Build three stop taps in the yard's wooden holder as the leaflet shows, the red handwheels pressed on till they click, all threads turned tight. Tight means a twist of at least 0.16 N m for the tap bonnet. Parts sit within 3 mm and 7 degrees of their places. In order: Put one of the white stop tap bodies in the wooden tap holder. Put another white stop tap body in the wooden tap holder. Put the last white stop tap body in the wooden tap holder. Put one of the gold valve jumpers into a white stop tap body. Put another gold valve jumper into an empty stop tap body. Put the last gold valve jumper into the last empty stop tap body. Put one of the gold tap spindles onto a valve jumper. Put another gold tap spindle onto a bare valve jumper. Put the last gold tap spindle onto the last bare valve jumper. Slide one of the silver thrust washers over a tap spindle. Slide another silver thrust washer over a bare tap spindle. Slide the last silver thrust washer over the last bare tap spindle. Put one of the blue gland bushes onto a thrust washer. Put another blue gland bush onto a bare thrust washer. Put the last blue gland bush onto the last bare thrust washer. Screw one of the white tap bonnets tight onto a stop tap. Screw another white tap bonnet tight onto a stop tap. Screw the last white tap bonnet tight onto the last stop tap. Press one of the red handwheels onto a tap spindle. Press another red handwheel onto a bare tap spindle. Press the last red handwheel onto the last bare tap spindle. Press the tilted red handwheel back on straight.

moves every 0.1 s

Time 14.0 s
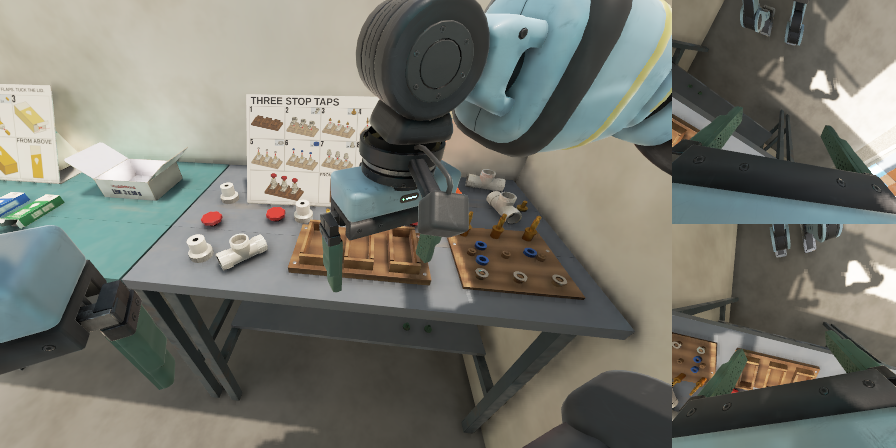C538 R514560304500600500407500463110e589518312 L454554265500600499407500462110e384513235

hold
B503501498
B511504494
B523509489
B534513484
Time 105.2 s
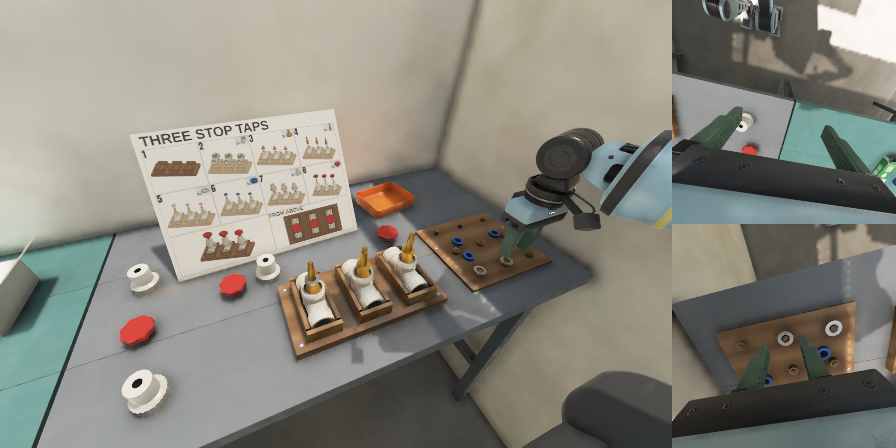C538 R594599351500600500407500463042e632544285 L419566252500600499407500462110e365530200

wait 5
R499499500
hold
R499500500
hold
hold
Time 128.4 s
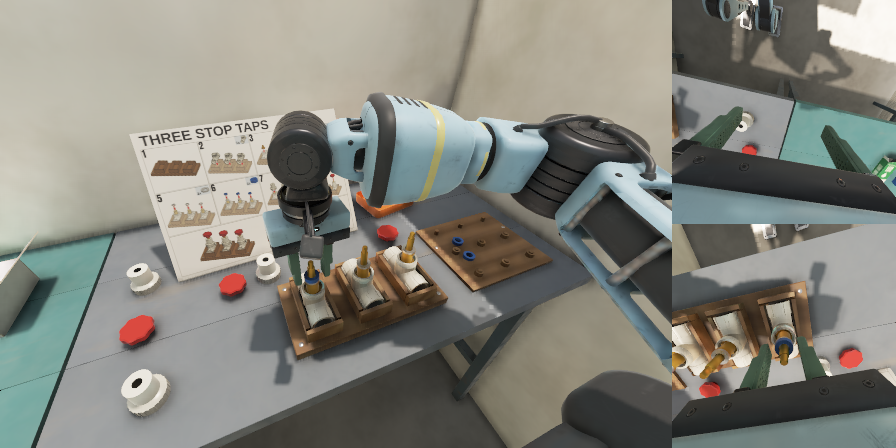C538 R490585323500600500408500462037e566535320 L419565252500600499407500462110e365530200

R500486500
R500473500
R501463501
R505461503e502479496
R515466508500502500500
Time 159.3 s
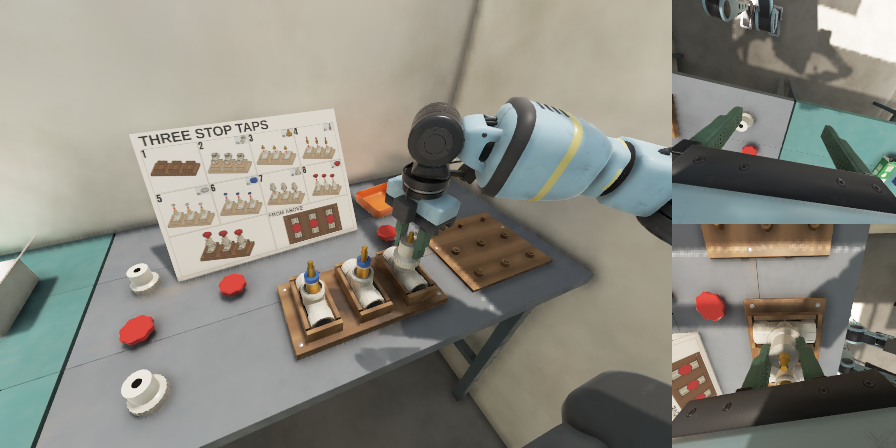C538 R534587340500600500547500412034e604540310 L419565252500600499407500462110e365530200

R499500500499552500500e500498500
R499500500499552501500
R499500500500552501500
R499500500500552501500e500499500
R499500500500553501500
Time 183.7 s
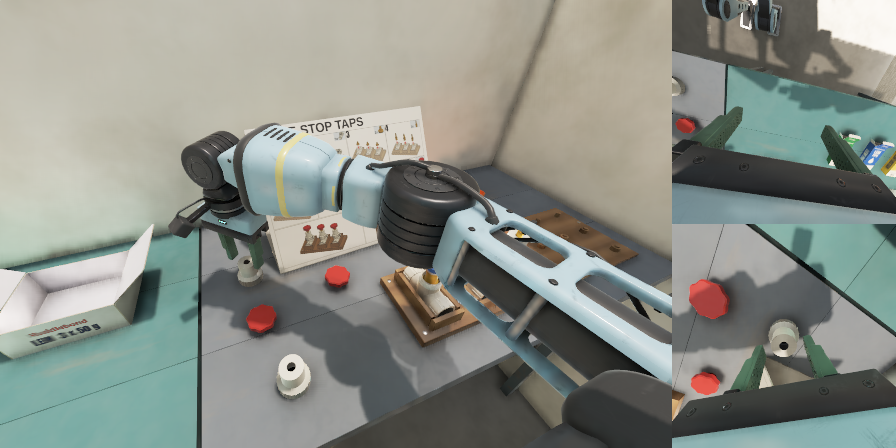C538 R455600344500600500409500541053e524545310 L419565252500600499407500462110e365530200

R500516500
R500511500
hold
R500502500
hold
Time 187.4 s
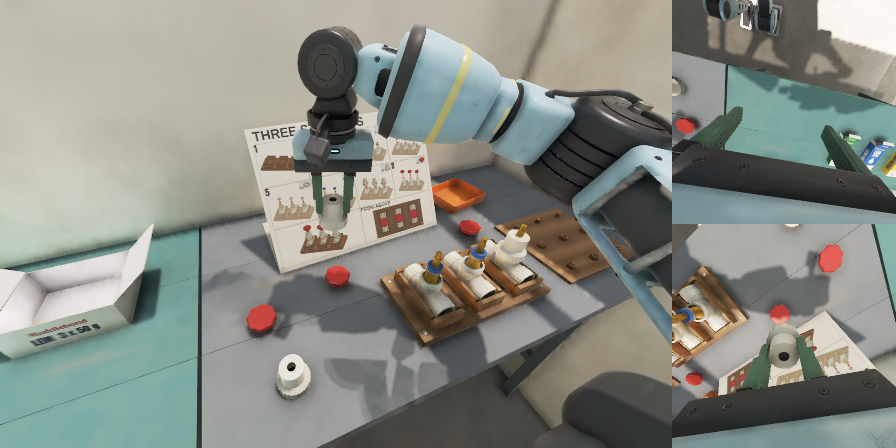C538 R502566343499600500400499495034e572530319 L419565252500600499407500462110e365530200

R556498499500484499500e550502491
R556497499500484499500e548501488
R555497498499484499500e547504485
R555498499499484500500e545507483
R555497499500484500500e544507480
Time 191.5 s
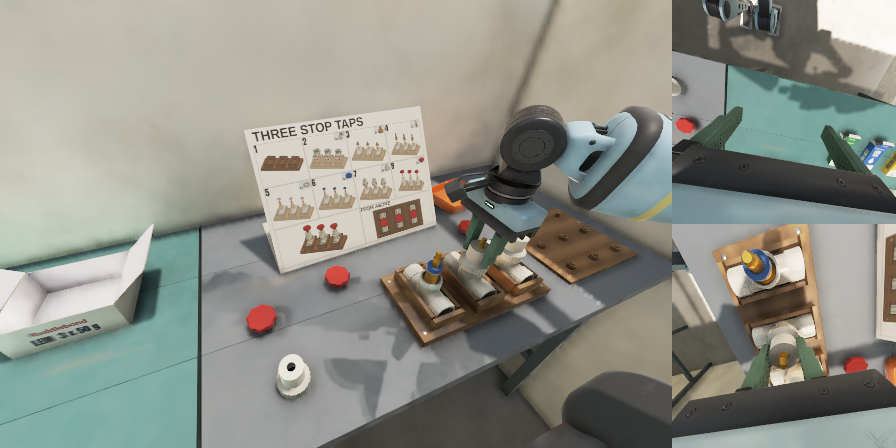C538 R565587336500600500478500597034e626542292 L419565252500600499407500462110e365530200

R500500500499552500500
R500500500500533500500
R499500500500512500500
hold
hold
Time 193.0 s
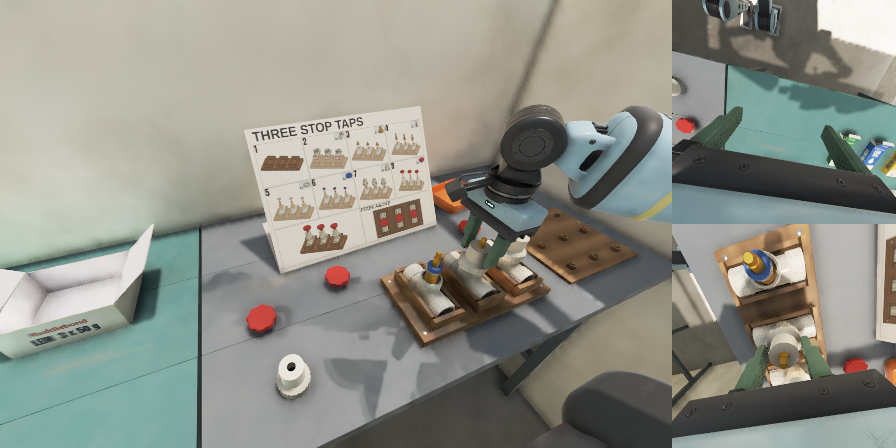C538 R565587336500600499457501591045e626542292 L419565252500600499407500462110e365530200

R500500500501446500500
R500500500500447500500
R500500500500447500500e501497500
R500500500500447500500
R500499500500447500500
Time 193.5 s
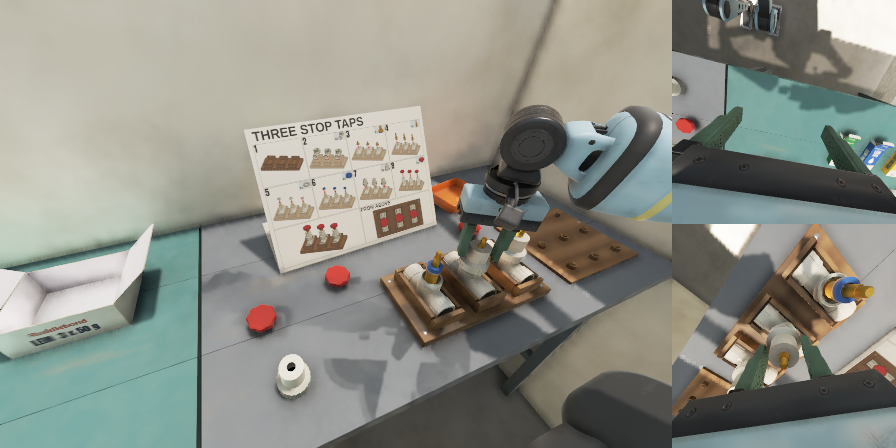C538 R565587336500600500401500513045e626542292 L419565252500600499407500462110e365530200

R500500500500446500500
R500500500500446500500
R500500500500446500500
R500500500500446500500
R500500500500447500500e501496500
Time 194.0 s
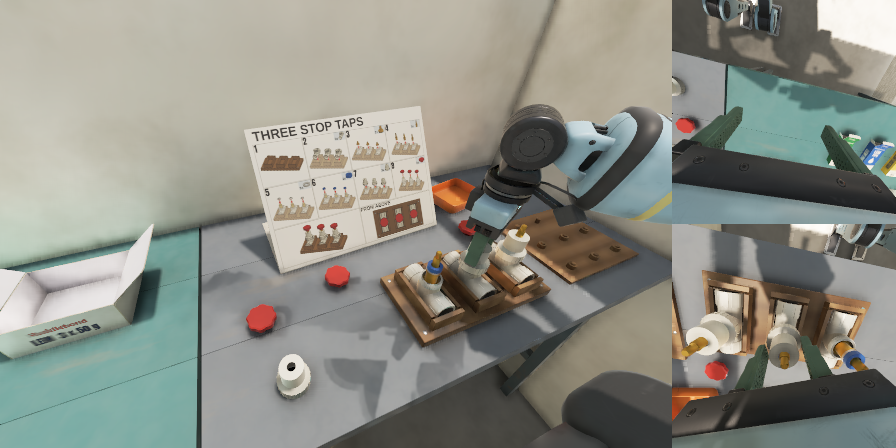C538 R565587336500600500436500423045e626543292 L419565252500600499407500462110e365529200

R500501500500447499500
R500500500501446500500
R500500500500446500500
R500500500500447500500
R500500500500447500500
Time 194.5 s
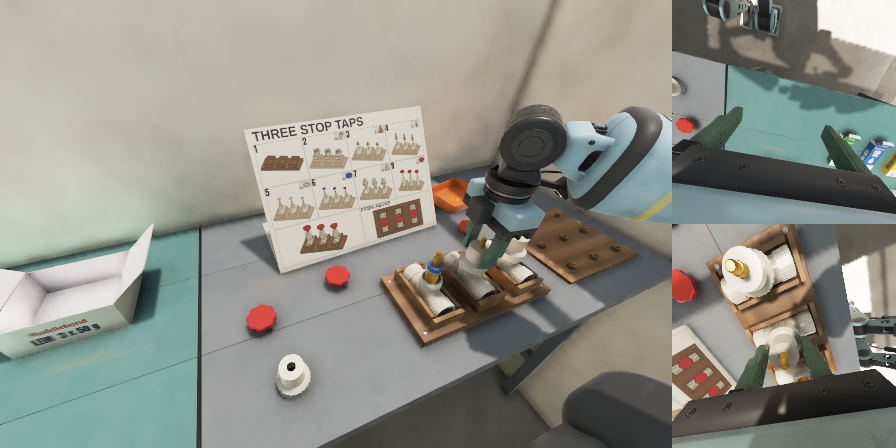C538 R565587336500600500529500404045e626543292 L419565252500600499407500462110e365530200

R500500500500447500500
R500500500500446500500e502497499
R500500500500446500500
R500499500501447500500
R500500500500447500500
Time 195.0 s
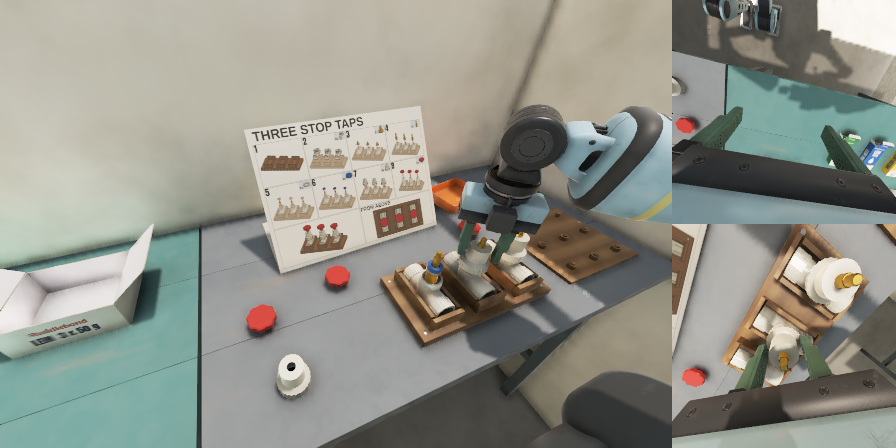C538 R565587336500600500596500473045e626543292 L419565252500600499407500462110e365530200

R500500500500446500500
R500500500500447500500
R500501500500450500500
R500500500500469500500
hold
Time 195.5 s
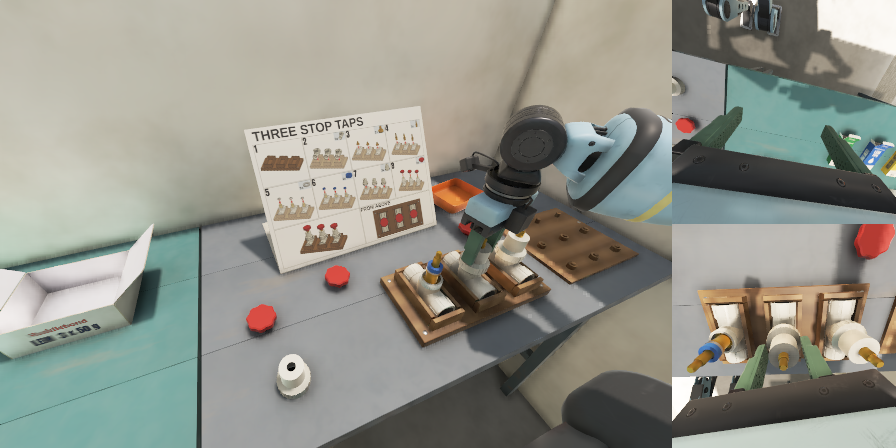C538 R565587336500600500583500555045e626544292 L419565252500600499407500462110e365530200

R500500500500498500500
hold
hold
R500500500500501500460
R500500500500500500460
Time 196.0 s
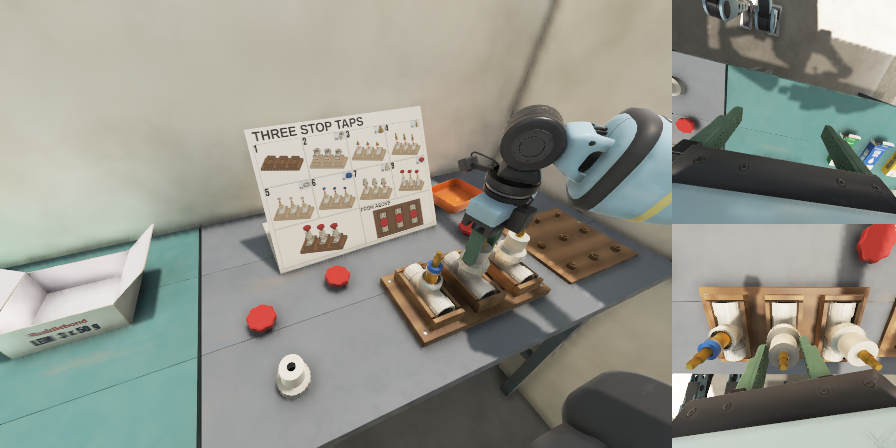C538 R565587336500600500582500557036e626544292 L419565252500600499407500462110e365530200

R500500500500500500460
R500500500500500500490
R500500500500504500490e502495499
R500500500500522500490
R500500500500542500500
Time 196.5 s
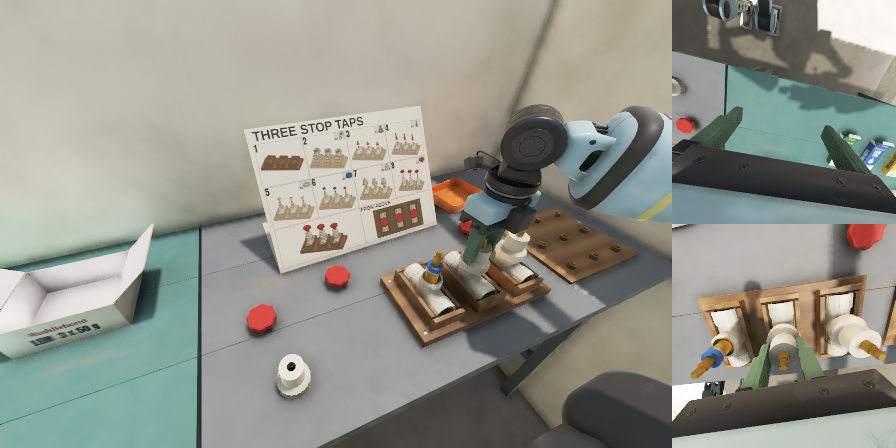C538 R565587336500600500593500537035e626542292 L419565252500600499407500462110e365529200

R500500500500552500500
R500500500500554500500
R500500500500554500500
R500500500500554500500
R500500500500553500500e500498500
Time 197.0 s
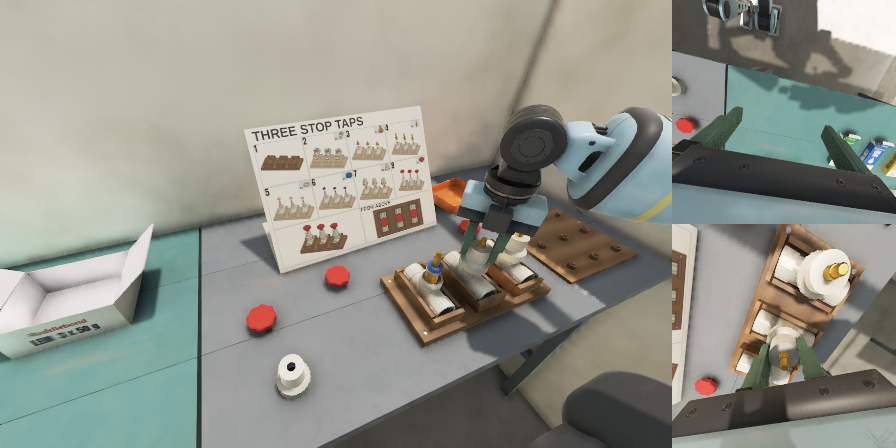C538 R565587336500600500582500442035e626543292 L419565252500600499407500462110e365530200

R500500500500553500500
R500500500500554500500
R500500500500554500500
R500500500500554500500
R500500500500553500500e501497500
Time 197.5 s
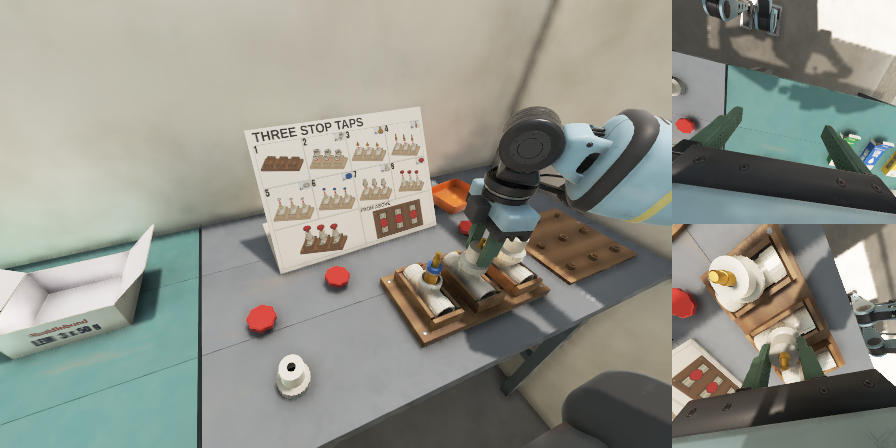C538 R565588336500600500495500400035e626544293 L419566252500600499407500462110e365530200

R500500500500553500500
R500500500500554500500
R500500500500554500500
R500500500500554500500
R500500500500553500500
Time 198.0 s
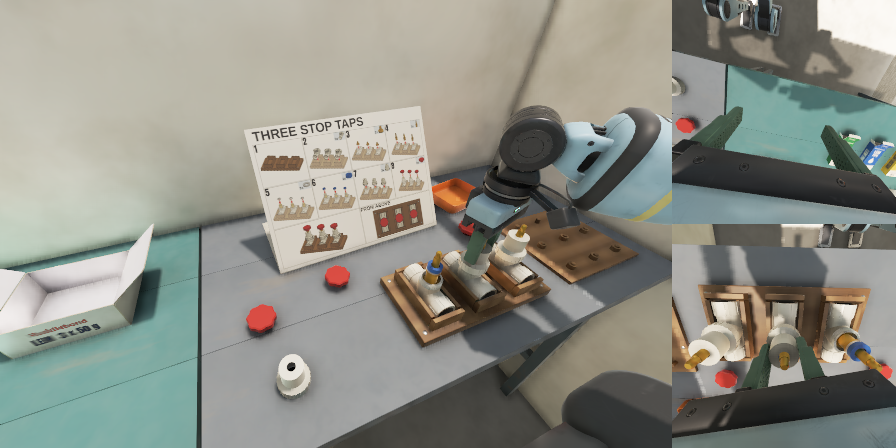C538 R565587336500600499413500450035e626543292 L419565252500600499407500462110e365530200

R500500500500553500500e500498500
R500500500500554500500
R500500500500554500500
R500500500500553500500
R500500500500553500500e501497500
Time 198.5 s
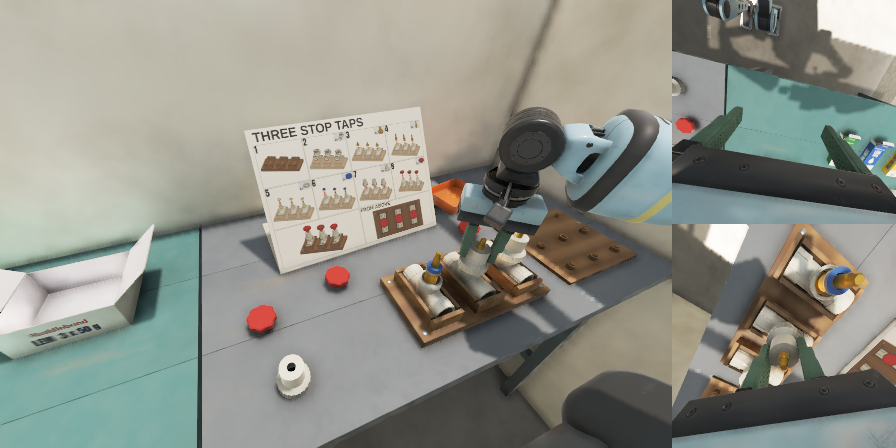C538 R565588336500600499411500545035e626543292 L419566252500600499407500462110e365530200

R500500500500554500500
R500500500500554500500
R500500500500554500500
R500500500500554500500
R500500500500554500500
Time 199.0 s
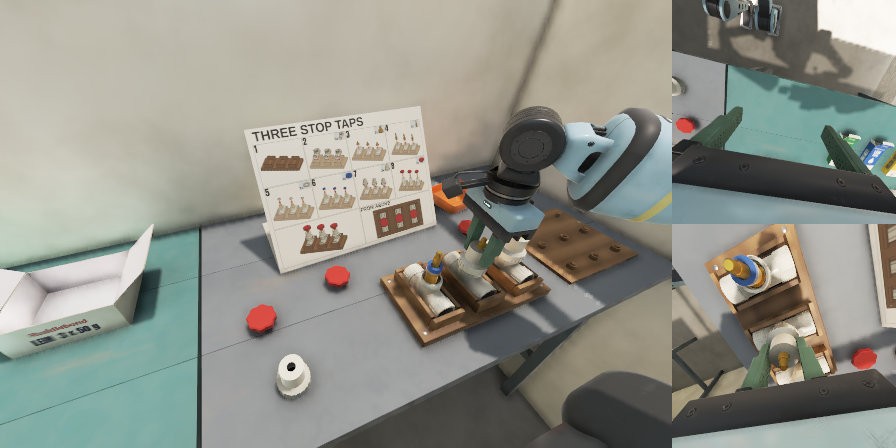C538 R565587336500600500491500600035e626543292 L419565252500600499407500462110e365530200

R500500500500550500500e502497499
R500500500500531500500
R500500500500511500500
hold
hold
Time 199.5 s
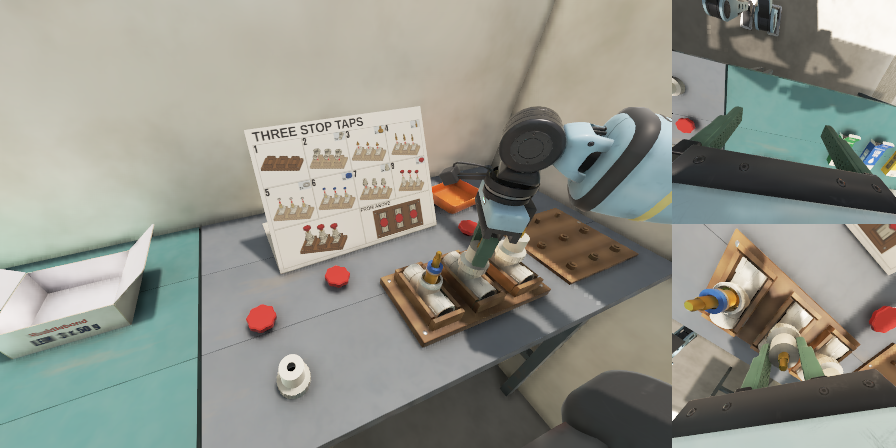C538 R565588336500600500528500596035e626542292 L419565252500600499407500462110e365530200

R500500500500500500511
hold
hold
hold
R500500500500496500500
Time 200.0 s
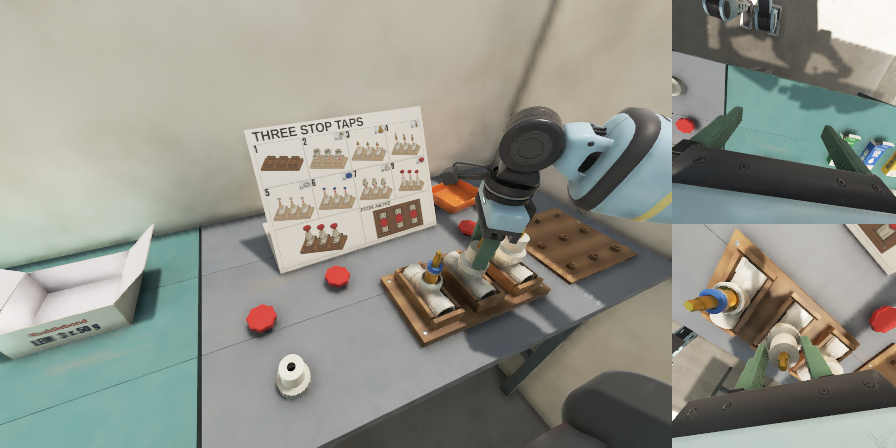C538 R565588336500600500528500596046e626542292 L419565252500600499407500462110e365530200

R500500500500478500500
R500500500500458500500
R500500500500449500500
R500500499500447500500
R500500500500446500500
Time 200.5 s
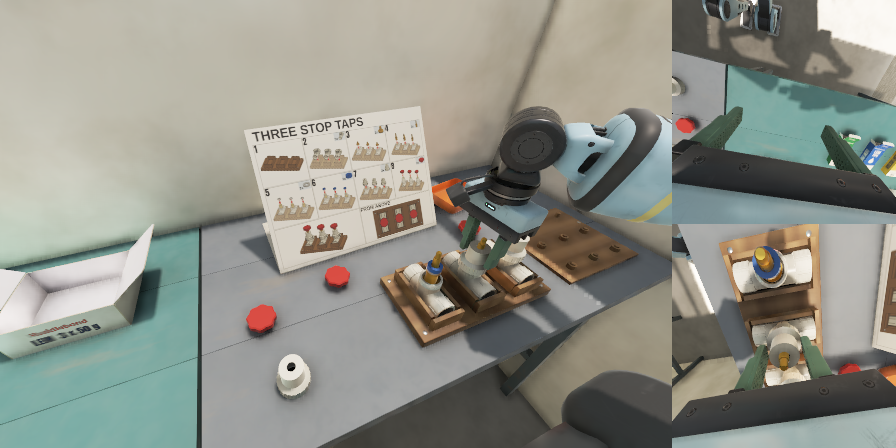C538 R565587336500600500449500586046e626543292 L419565252500600499407500462110e365530200

R500500500500446500500e501497500
R500500500500447500500
R500499500500446500500
R500500500500446500500
R500500500500447500500
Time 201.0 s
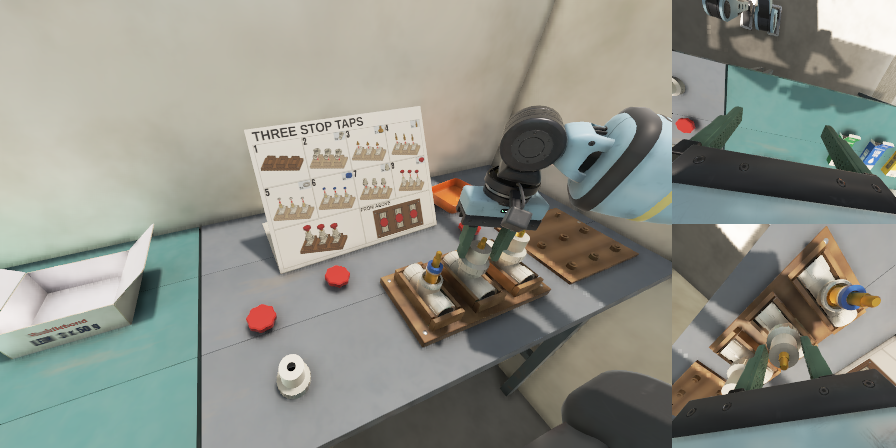C538 R565587336500600500400500503046e626543292 L419565252500600499407500462110e365530200

R500500500500447499500
R500500500500447499500e501498500
R500500500500447500500
R500500500500447500500
R500501500500446500500
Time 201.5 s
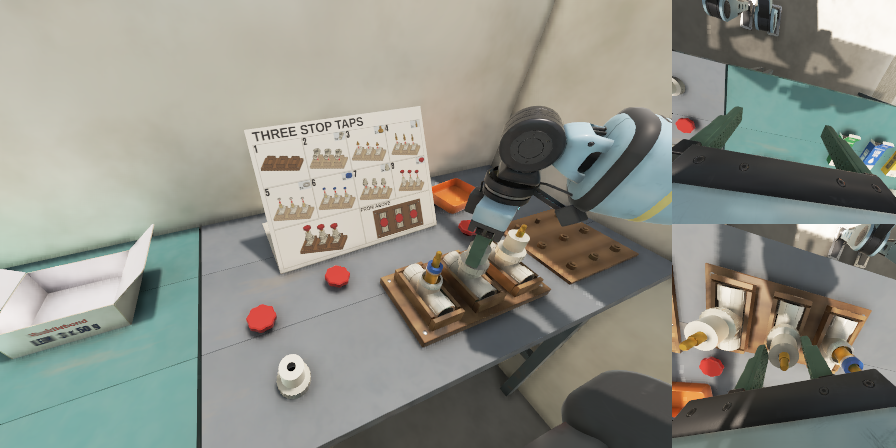C538 R565587336500600500442500418046e626543292 L419565252500600499407500462110e365530200

R500500500500446500500
R500500500500446500500
R500500500500446500500e501496500
R500500500500447500500
R500499500500447500500
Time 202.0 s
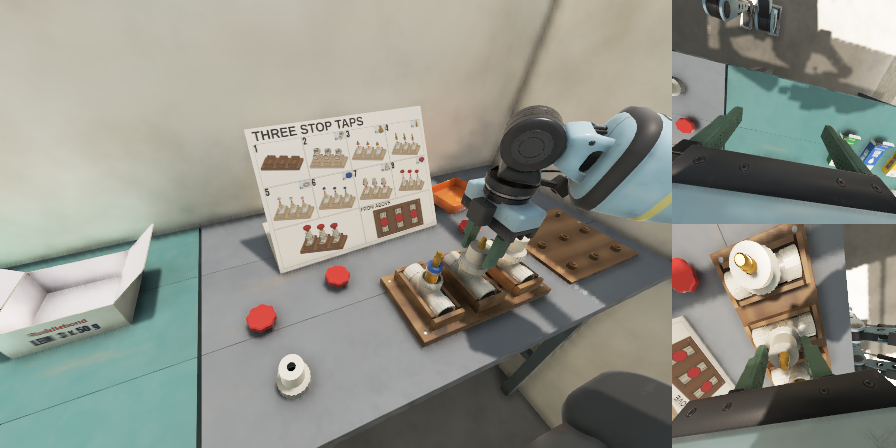C538 R565587336500600500538500408046e626542292 L419565252500600499407500462110e365530200

R500500500500446500500
R500500500500447500500
R500501500501447500500
R500500500501446500500
R500500500500447500500e499498501
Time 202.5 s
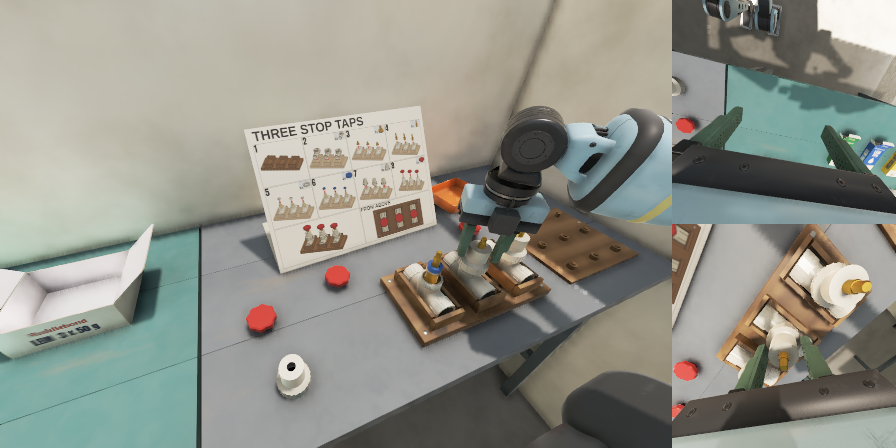C538 R565587336500600500598500482046e626543292 L419565252500600499407500462110e365530200

R500500500500447500500
R500500500500447500500
R500500500500450500500
R500500500500469500500
R500500500500488500500
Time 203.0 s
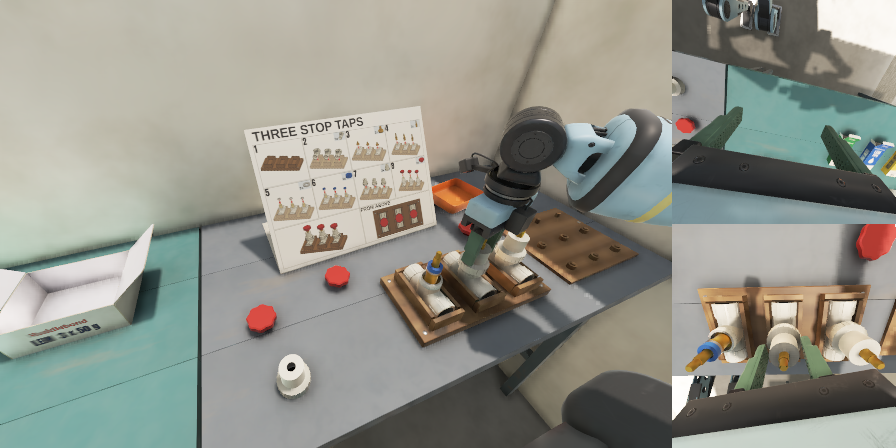C538 R565587336500600500583500556046e626543292 L419565252500600499407500462110e365530200

hold
hold
R500500500500501500460
R500500500500501500460
R500500500500500500460
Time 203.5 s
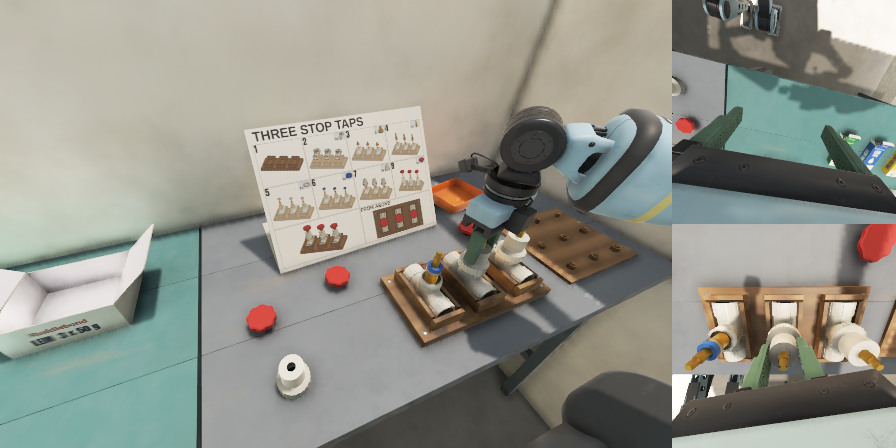C538 R565587336500600500583500556035e626543292 L419565252500600499407500462110e365530200

hold
R500500500500504500500
R500500500500522500500
R500500500500542500500e499497501
R500500500500552500500
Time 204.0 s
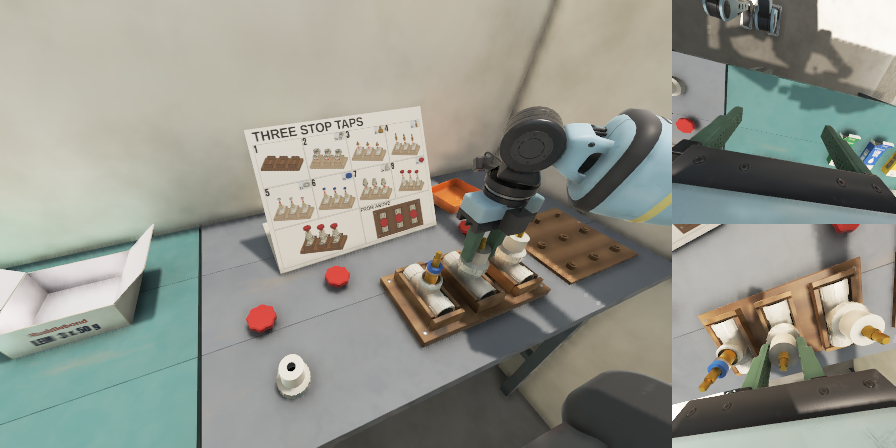C538 R565588336500600500598500517035e626543292 L419565252500600499407500462110e365530200

R500500500500554500500
R500500500500553500500
R500500500500553500500
R500500500500553500500e501496500
R500500500500553500500
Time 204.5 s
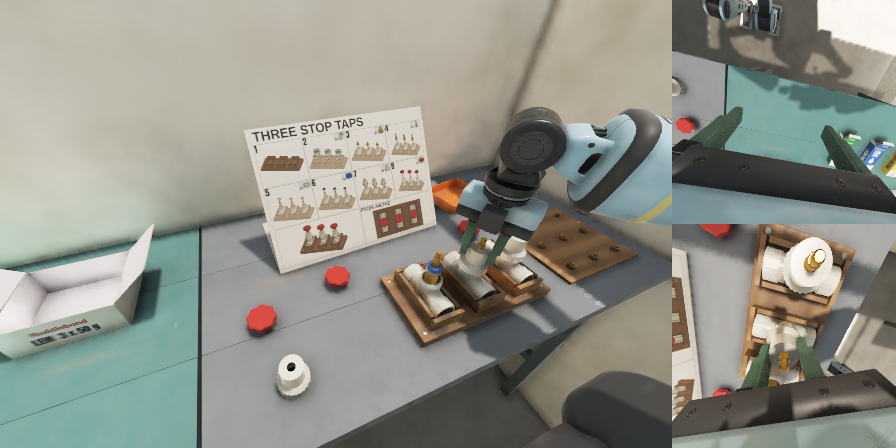C538 R565588336500600500568500427035e626543292 L419566252500600499407500462110e365530200

R500500500500554500500
R500500500500554500500
R500500500500554500500
R500500500500553500500
R500500500500553500500
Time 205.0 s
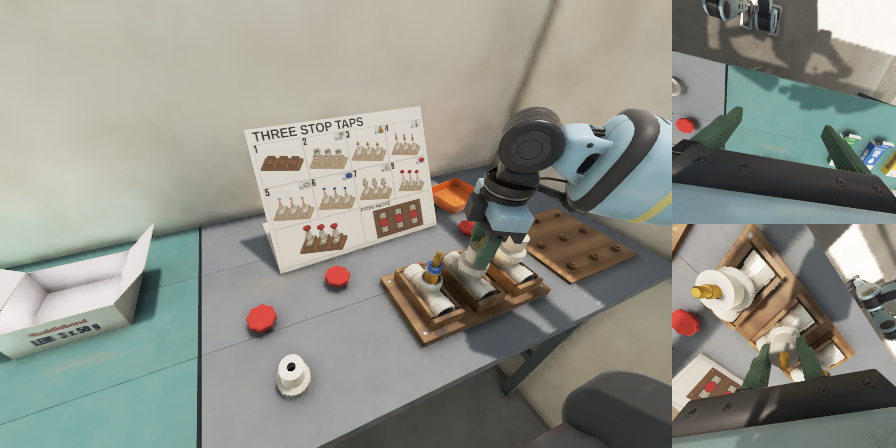C538 R565588336501600500476500403035e626543292 L419565252500600499407500462110e365530200

R500500500500554500500e501497500
R500500500500554501500
R500500500500553501500
R500500500500554500500
R500500500500554500500
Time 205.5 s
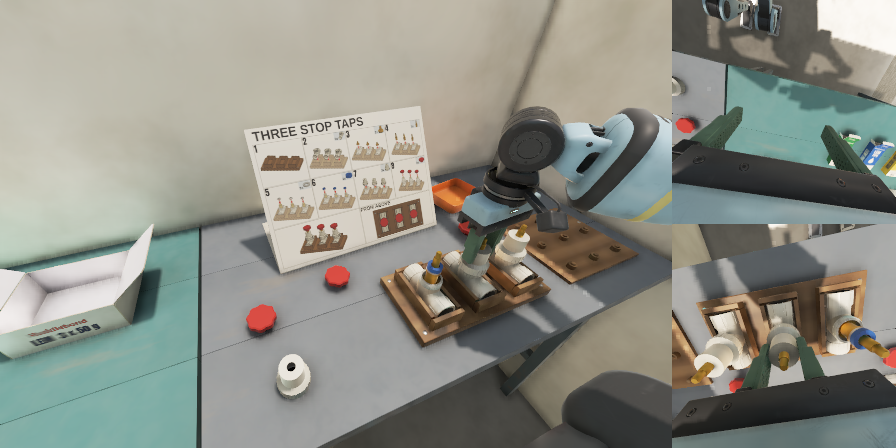C538 R565588336501600500405501468035e626543293 L419565252500600499407500462110e365530200

R500500499500554500500
R500500499500554501500e501497499
R500500500500553501500
R500500500500553500500
R500500500500553500500
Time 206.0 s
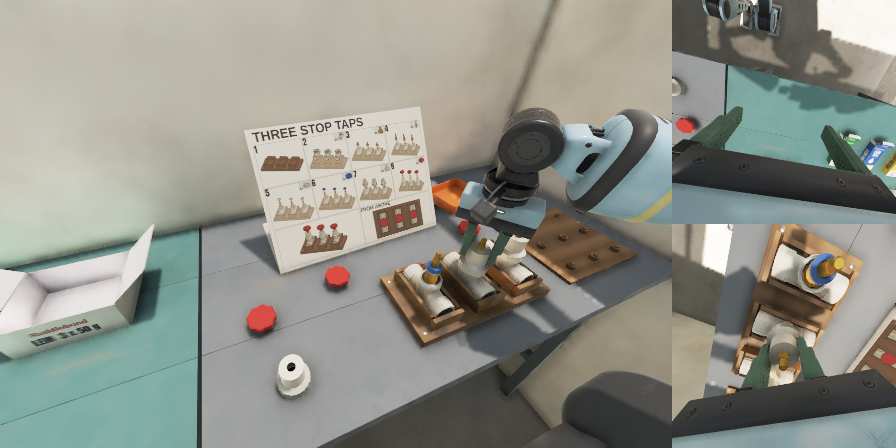C538 R565588336500600499422501563035e626543292 L419566252500600499407500462110e365530200

R499500500501553500500
R499500500500554500500
R500500500500553500500e501496500
R500500500501553501500
R500500500500550500500
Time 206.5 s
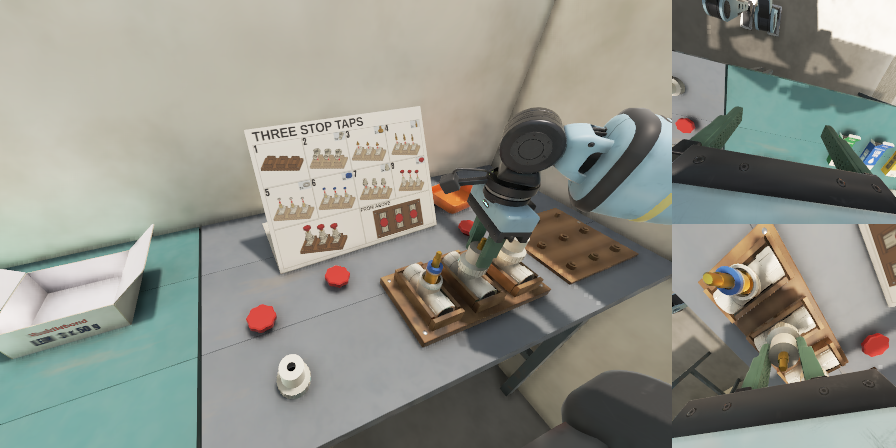C538 R565588336500600500509500600035e626542292 L419565252500600499407500462110e365530200

R500500500500532500500
hold
R500500500500502500500
hold
hold
R500500500500500500511
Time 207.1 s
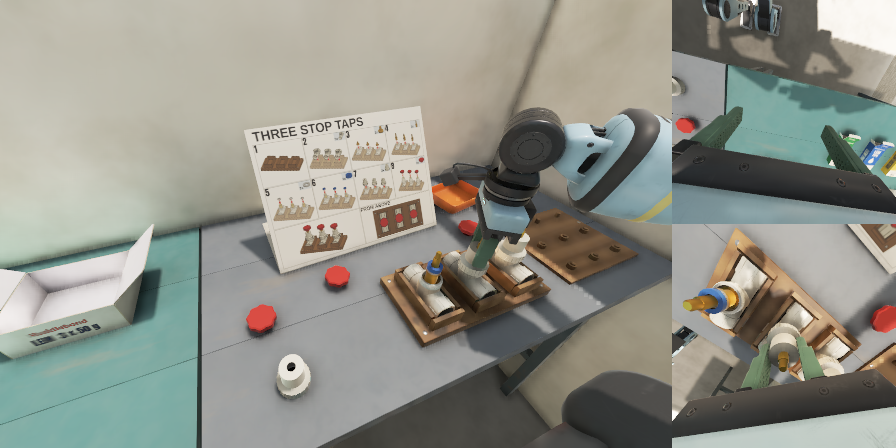C538 R565588336500600499528501596035e626542292 L419565252500600499407500462110e365530200

hold
hold
hold
R500500500500496500500
R500500500500478500500
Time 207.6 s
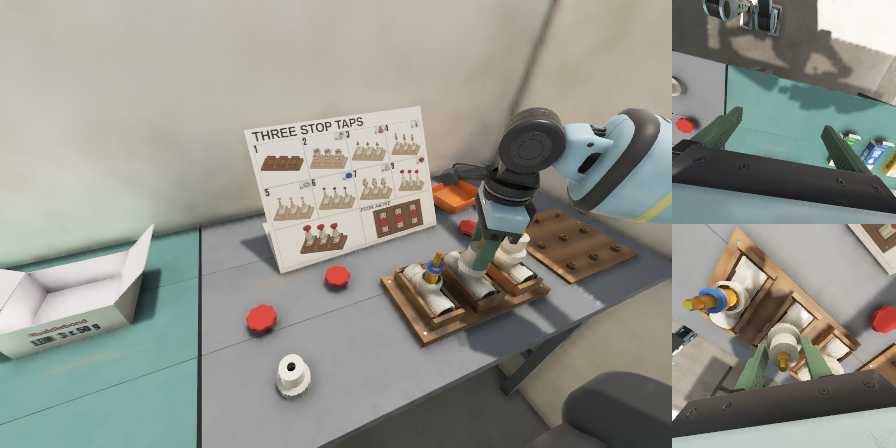C538 R565588336500600499526501596046e626542292 L419565252500600499407500462110e365530200

R500500500500458500500
R500500500500448500500
R500500500500446500500
R500500500500447500500e501497500
R500500500500447500500
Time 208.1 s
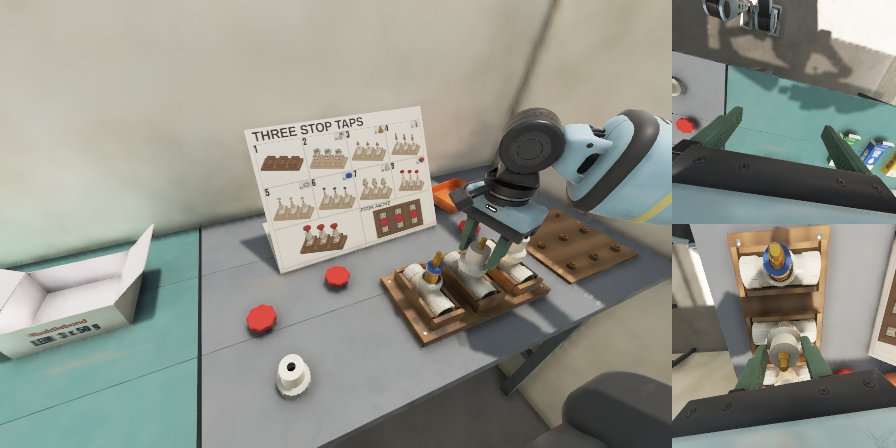C538 R565588336500600499441501581046e626542292 L419565252500600499407500462110e365530200

R500499500500447500500
R500500500500447500500
R500500500500447500500
R500500500500446500500
R500500500500446500500e499498501
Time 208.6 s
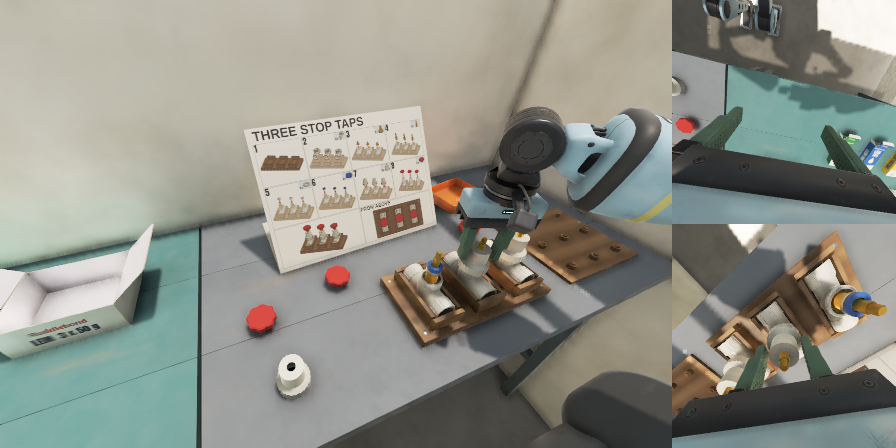C538 R565588336500600500400500494046e626543292 L419565252500600499407500462110e365530200

R500500500500447500500
R500500500500447500500
R500501500500446500500
R500500500500446500500
R500500500500447500500e501497500
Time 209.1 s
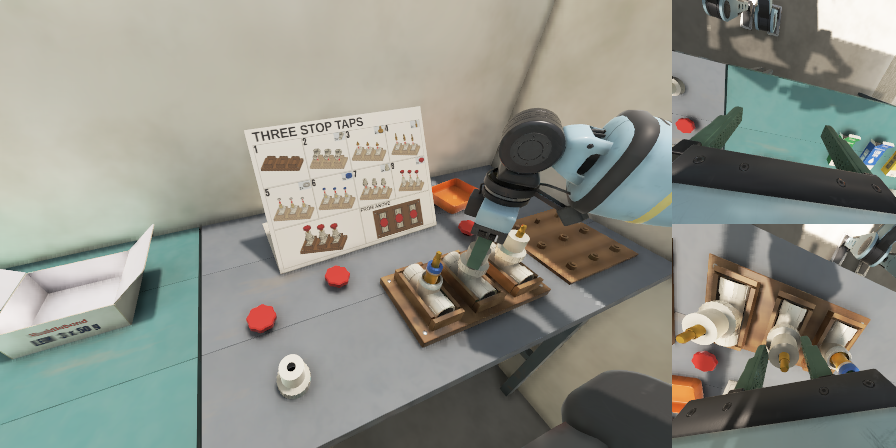C538 R565588336500600500451500413046e626543292 L419566252500600499407500462110e365530200

R500500500500446500500
R500499500500446500500
R500500500500447500500
R500500501501447500500
R500500500501447500500
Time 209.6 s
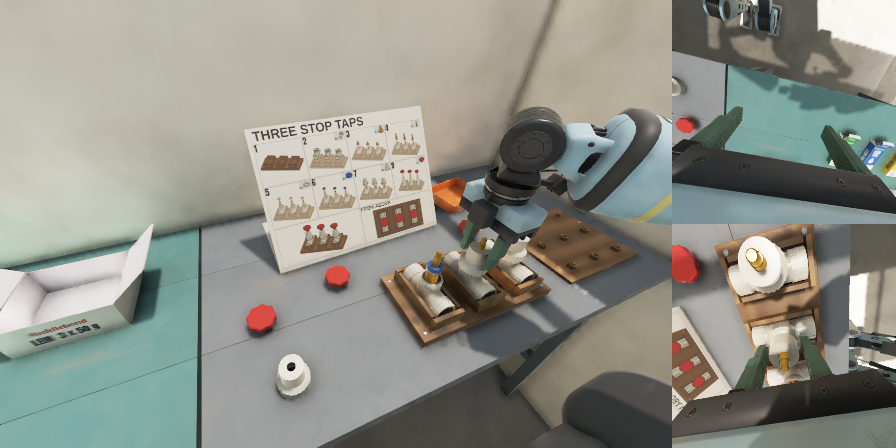C538 R565588336500600500546500411046e626543292 L419565252500600499407500462110e365529200

R500500500500447500500
R500500500500447500500e499497501
R500500500500447500500
R500500500501447500500
R500501500500447500500
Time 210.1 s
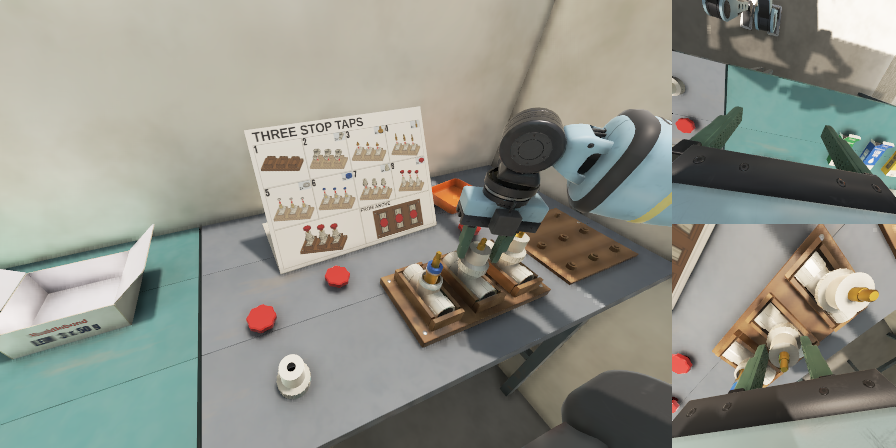C538 R565588336500600500600500491046e626543292 L419566252500600499407500462110e365530200

R500500500500446500500
R500500500500450500500
R500500500500469500500
R500500500500488500500
hold
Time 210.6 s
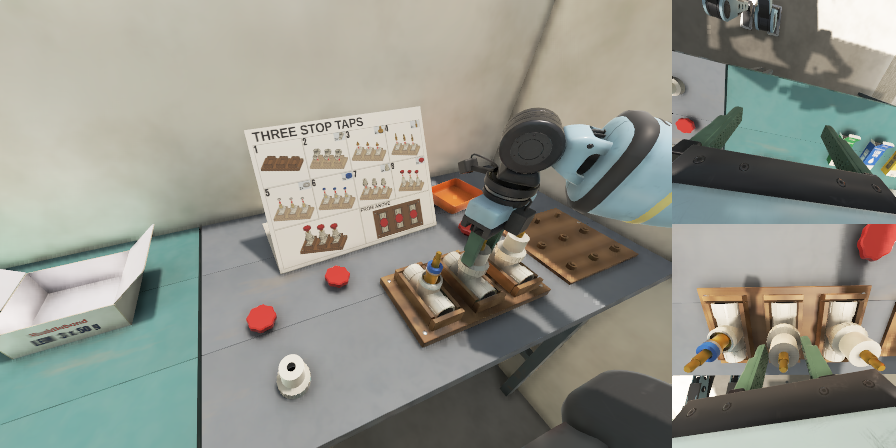C538 R565588336500600500583500556046e626544292 L419566252500600499407500462110e365530200

hold
R500500500500501500460
R500500500500501500460
R500500500500500500460
R500500500500500500490
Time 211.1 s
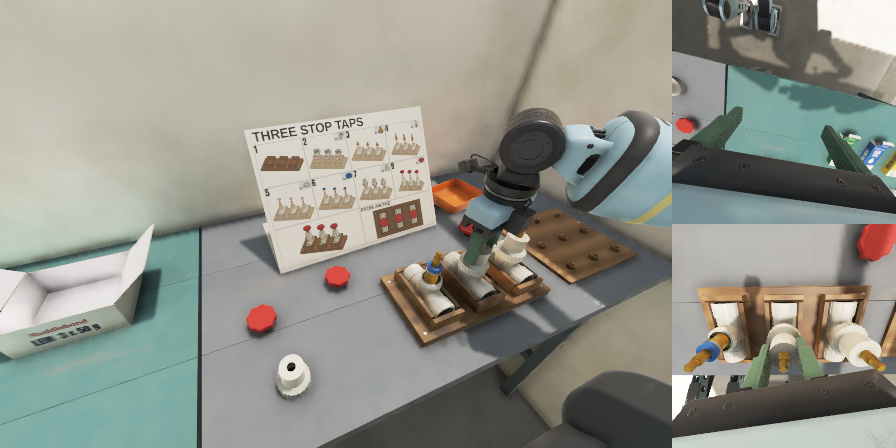C538 R565588336500600500583500556034e626544292 L419566252500600499407500462110e365530200

R500500500500504500490
R500500500500523500490e501496500
R500500500500543500500
R500500500500553500500
R500500500500555500500
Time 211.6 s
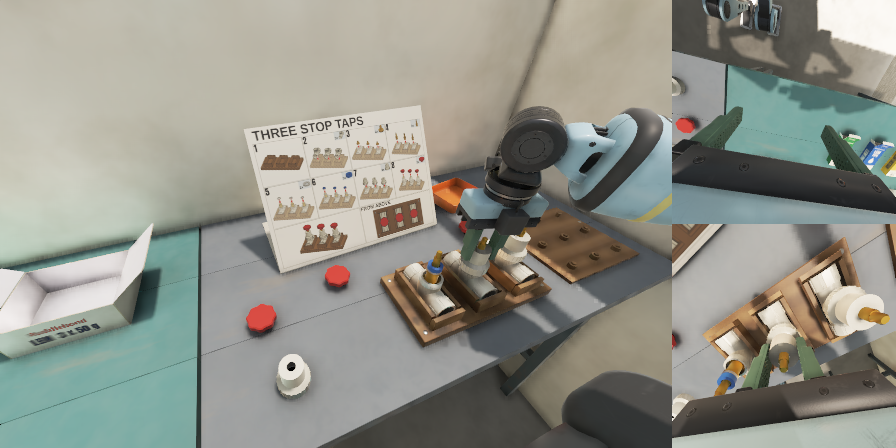C538 R565587336500600500600500495034e626543292 L419565252500600499407500462110e365529200

R500500500500555500500
R500500500500555500500e500498500
R500500500500555500500
R500500500500556500500
R500500500500555500500
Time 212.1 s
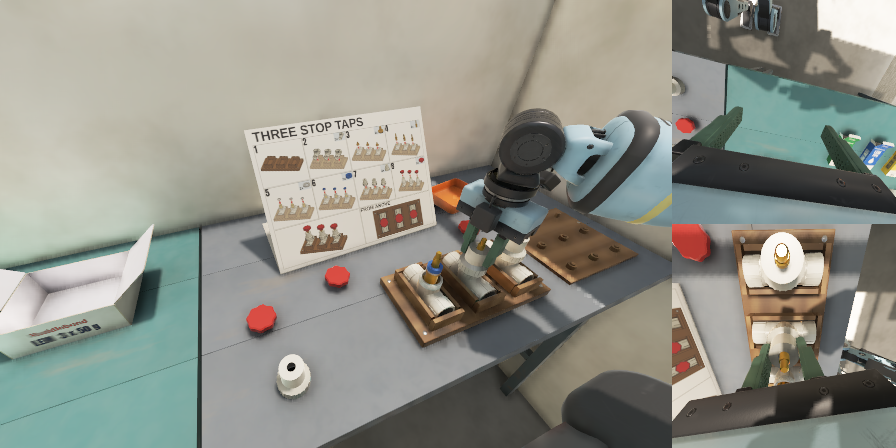C538 R565588336500600500547500412034e626543292 L419566252500600499407500462110e365530200

R500500500500555500500
R500500500500555500500e501497500
R500500500500555500500
R500500500500555500500
R500500500500555500500
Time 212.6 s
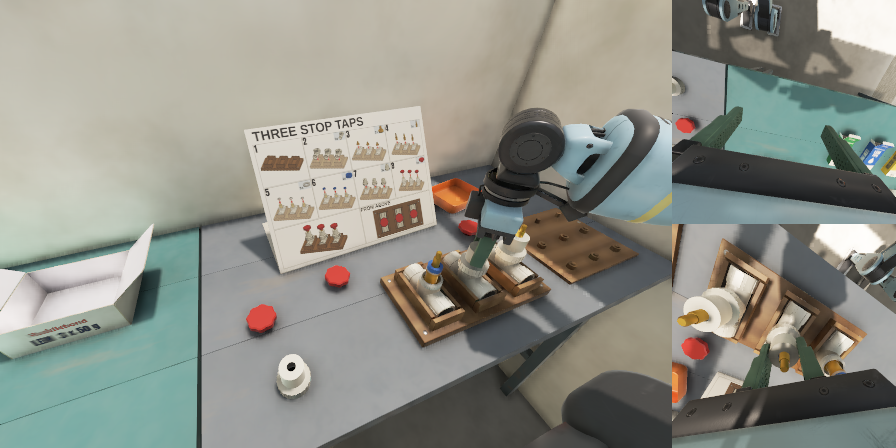C538 R565588336501600500448500414034e626543292 L419565252500600499407500462110e365530200

R500500500500555500500
R500500500500555500500
R500500500500556500500e501497500
R500500500500555501500
R500500500500555501500
